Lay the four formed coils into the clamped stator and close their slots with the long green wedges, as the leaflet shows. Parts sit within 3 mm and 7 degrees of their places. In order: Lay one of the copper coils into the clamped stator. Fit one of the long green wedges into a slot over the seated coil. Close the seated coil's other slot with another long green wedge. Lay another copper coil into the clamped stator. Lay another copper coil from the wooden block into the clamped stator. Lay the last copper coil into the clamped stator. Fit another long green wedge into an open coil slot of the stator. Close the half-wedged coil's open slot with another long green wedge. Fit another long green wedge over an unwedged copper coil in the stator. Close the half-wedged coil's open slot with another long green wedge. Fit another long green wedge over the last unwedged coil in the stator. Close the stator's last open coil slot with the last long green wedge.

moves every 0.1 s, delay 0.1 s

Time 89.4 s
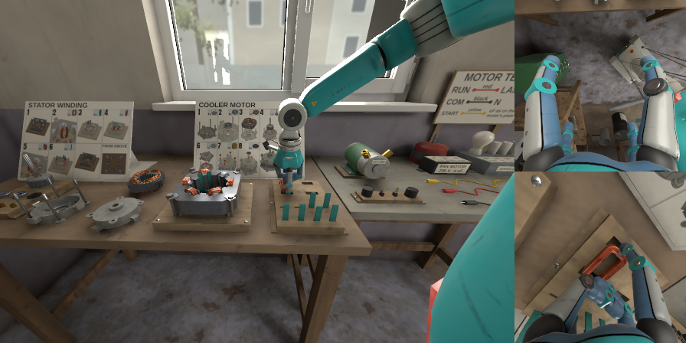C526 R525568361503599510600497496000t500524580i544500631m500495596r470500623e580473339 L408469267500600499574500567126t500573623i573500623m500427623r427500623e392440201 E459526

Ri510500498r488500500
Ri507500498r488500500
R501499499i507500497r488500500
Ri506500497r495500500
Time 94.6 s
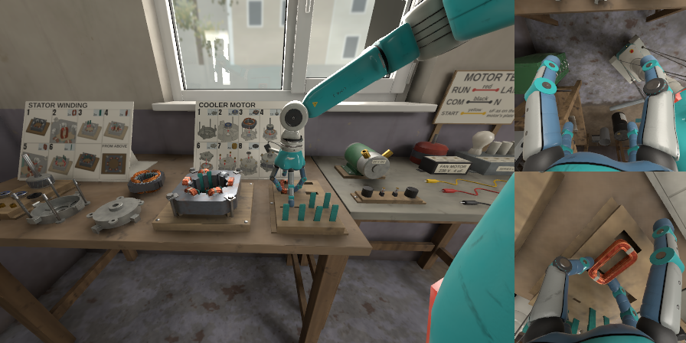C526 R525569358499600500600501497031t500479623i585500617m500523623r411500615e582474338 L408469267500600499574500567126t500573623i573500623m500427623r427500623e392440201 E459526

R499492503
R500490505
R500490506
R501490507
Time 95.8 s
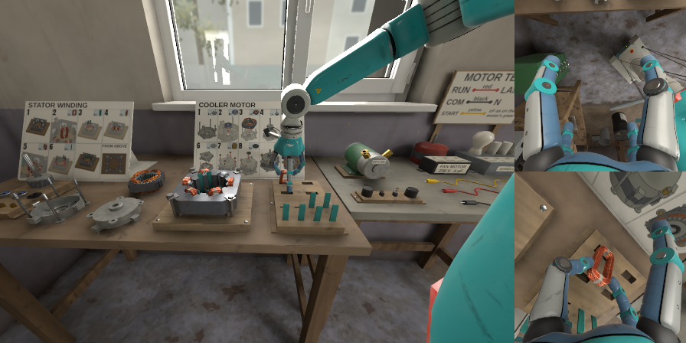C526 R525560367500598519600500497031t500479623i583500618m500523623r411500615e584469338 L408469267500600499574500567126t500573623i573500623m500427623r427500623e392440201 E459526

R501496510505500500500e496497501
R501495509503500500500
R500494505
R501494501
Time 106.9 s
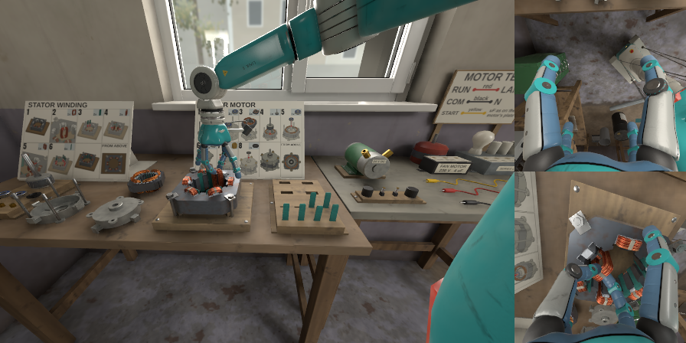C526 R474553354498600495447495415006t500493622i575500622m500513623r421500621e541473338 L408469267500600499574500567126t500573623i573500623m500427623r427500623e392440201 E459526

R506504508
R506500507
R505498507
R506498508500500500500
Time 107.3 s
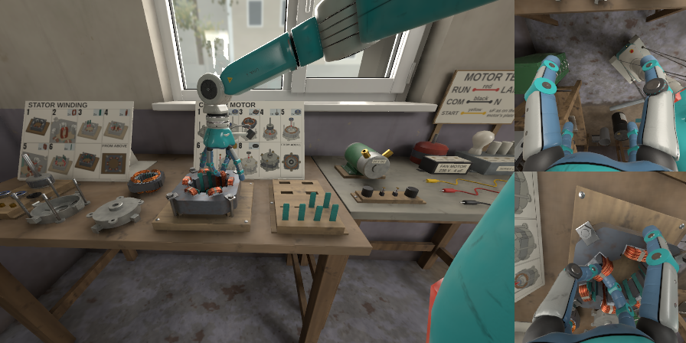C526 R476555357497600494448494415006t500494621i575500622m500513623r421500621e542475338 L408469267500600499574500567126t500573623i573500623m500427623r427500623e392440201 E459526

R507498509t500521485m500464469r502500501
R506498507
hold
R501498500
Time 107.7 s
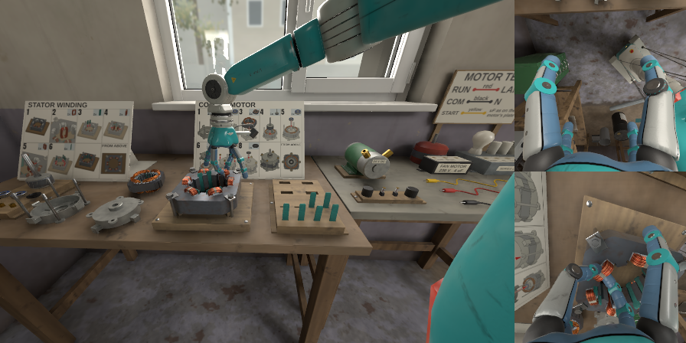C526 R478555360497600494448494415007t500493622i575500622m500513623r423500621e543476339 L408469267500600499574500567126t500573623i573500623m500427623r427500623e392440201 E459526

hold
hold
R501499500t500512493m500479487
Rt500499500m500499500
R501496500t500499500m500501500
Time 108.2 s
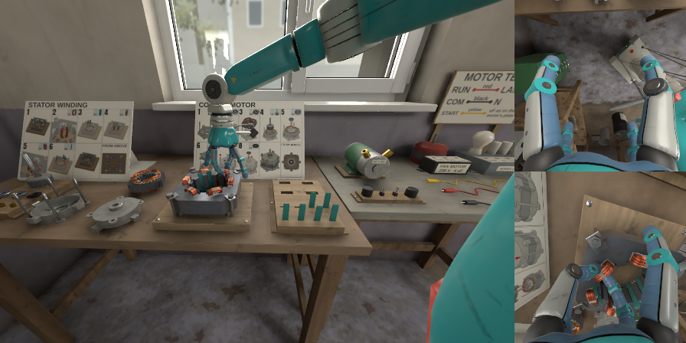C526 R478555361497600494448494415007t500493622i575500622m500513623r423500622e543476339 L408469267500600499574500567126t500573623i573500623m500427623r427500623e392440201 E459526

R501492500t500498500m500503500
R500487499t500497499m500503499
R503482498t500491500i506500497m500506500r494500497
R515476493500497500500i511500494m500504500r489500494
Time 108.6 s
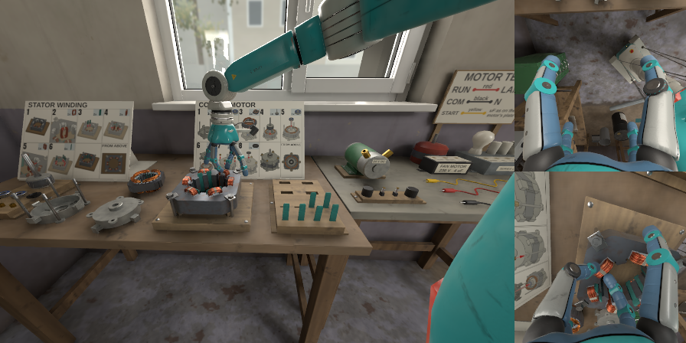C526 R478551361497600494448494415014t500489622i575500622m500516623r423500622e544473339 L408469267500600499574500567126t500573623i573500623m500427623r427500623e392440201 E459526

R530475487501493500500i515500491m500502500r486500491
R547484482501489500500t500497500i514500491r489500492
R558496477501486500500i511500493r493500494e555483500
R563502475501485500500i507500495r494500495e557484495
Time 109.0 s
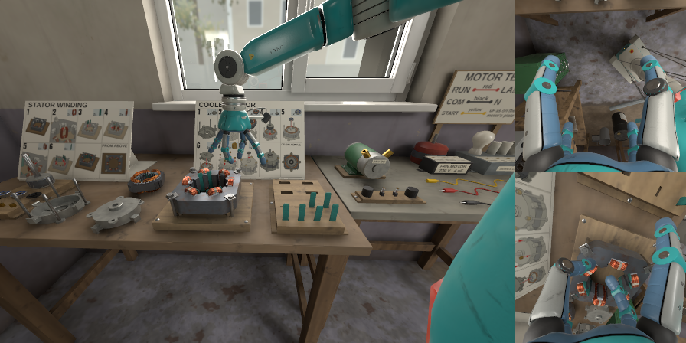C526 R491544356498600496456495410024t500482623i588500614m500520623r411500615e558466341 L408469267500600499574500567126t500573623i573500623m500427623r427500623e392440201 E459526

R563501474501484499500i504500497
R563501474501484499500
R562502474502485500500i501500499r495500495
R557508476501486500500r497500497
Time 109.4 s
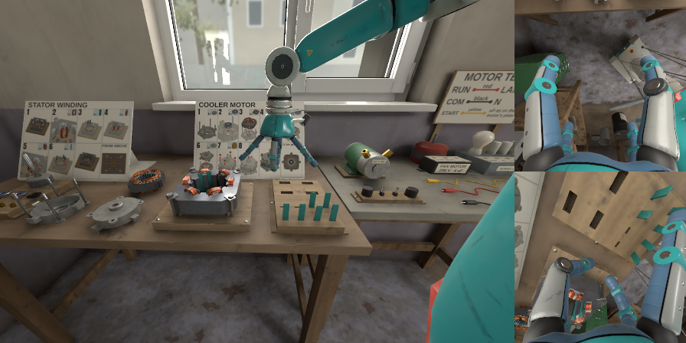C526 R518545346499600498478498402025t500481623i596500609m500519623r407500612e583460337 L408469267500600499574500567126t500573623i573500623m500427623r427500623e392440201 E459526

R548513480501488499500r497500497
R530517488501492499500r498500498
R513516495500496500500i502500498r498500498
R503510498
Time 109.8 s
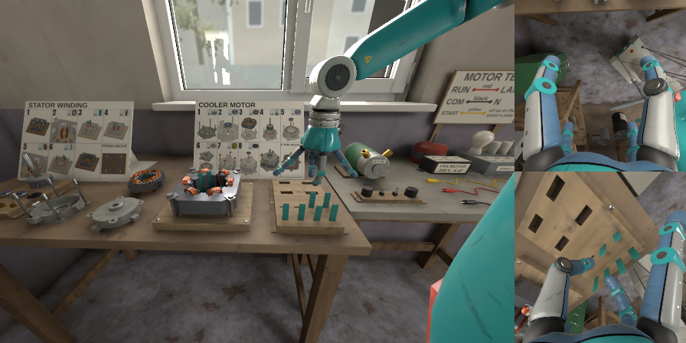C526 R538551338499600500496500400025t500481623i595500610m500519623r408500612e599459330 L408469267500600499574500567126t500573623i573500623m500427623r427500623e392440201 E459526

Rr496500496
hold
hold
hold
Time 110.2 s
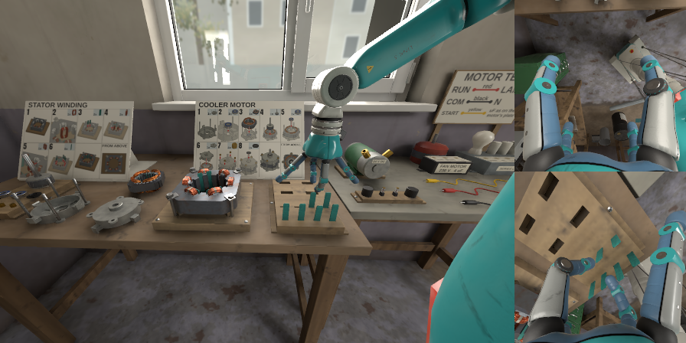C526 R539553338499600500497500400025t500481623i595500610m500519623r408500612e599460330 L408469267500600499574500567126t500573623i573500623m500427623r427500623e392440201 E459526

hold
R500499500
hold
R500499500
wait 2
R501506500500499499500t500503500m500497500
R502513501t500504500m500496500
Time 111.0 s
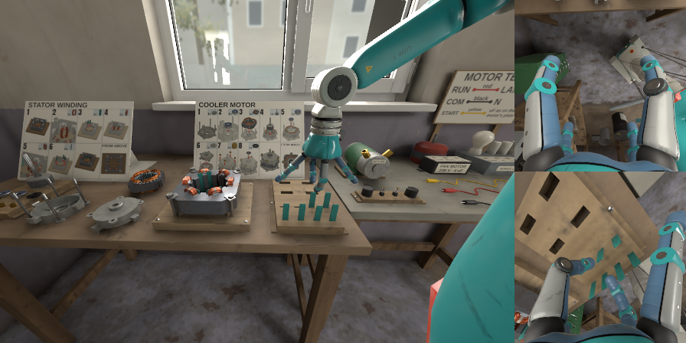C526 R539554338499600500497500400025t500481623i595500610m500519623r408500612e599460330 L408469267500600499574500567126t500573623i573500623m500427623r427500623e392440201 E459526

R502514502t500504500m500496500
R501511501501500500500t500504500m500496500
R501506500t500504500m500496500
R501503499t500504500m500496500
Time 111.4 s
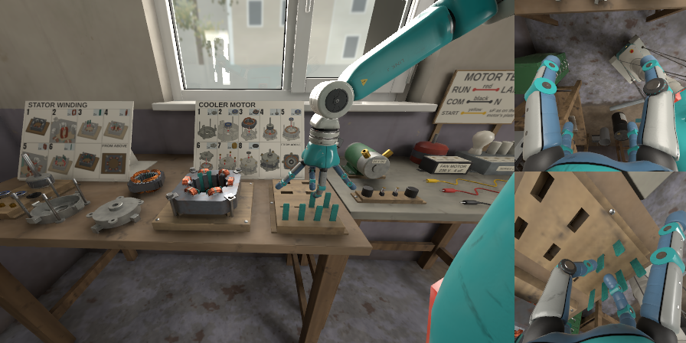C526 R539559339500600500498500400017t500486623i595500610m500516623r408500612e597463331 L408469267500600499574500567126t500573623i573500623m500427623r427500623e392440201 E459526

Rt500504500m500495500
R500499500t500504500i502500498m500495500
Rt500504500m500495500
Rt500504500m500495500
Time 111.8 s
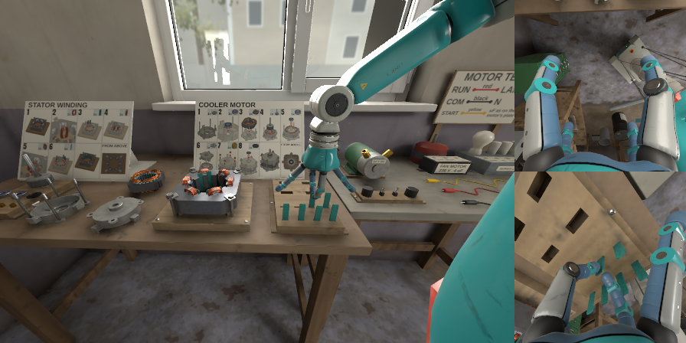C526 R539561339500600500497500400007t500490623i595500610m500511623r408500612e597463332 L408469267500600499574500567126t500573623i573500623m500427623r427500623e392440201 E459526

R500498499t500504500m500495500
R501496499t500504500m500495500
R501489499t500509495i501500499m500486491r497500497
R500480500500499500500t500518486i498500501m500473477r499500500
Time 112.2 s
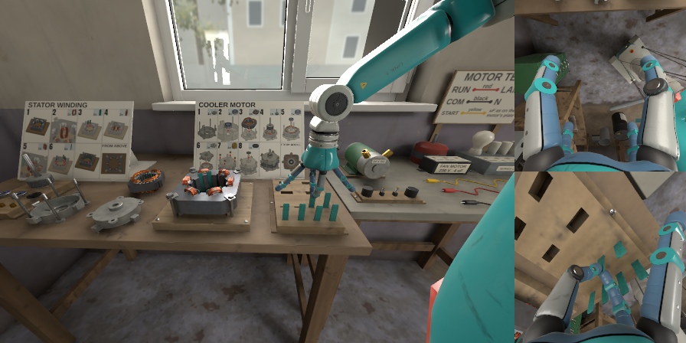C526 R539560339500600500497500400000t500494624i594500610m500508624r408500612e597463332 L408469267500600499574500567126t500573623i573500623m500427623r427500623e392440201 E459526

R499465500500493500500t500524478i496500503m500465465r502500502
R497453500500486500500t500524480i495500504m500467468r504500503e509480490
R482451501500477500500i496500503m500467469r505500504e498482497
R465458502500470500500i497500502r505500504
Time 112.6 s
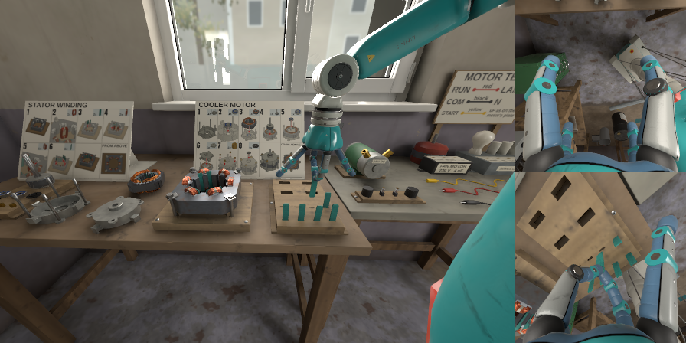C526 R539546339500600500508500400000t500496622i588500615m500505622r409500613e601457328 L408469267500600499574500567126t500573623i573500623m500427623r427500623e392440201 E459526

R449474503500468500500r505500503
R439490504500469500500
R435498504500470500500
R434499504500470500500i502500499r504500502
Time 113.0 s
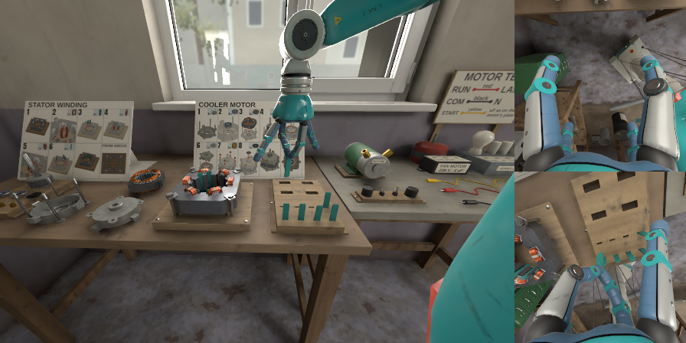C526 R518534340500600500552500415000t500496622i583500619m500505622r416500618e586456335 L408469267500600499574500567126t500573623i573500623m500427623r427500623e392440201 E459526

R435499504500470500500r505500503e437509511
R436499504500470500500e438509505
R435499504501470501500r504500502e438509499
R436499504501470501500e439512494
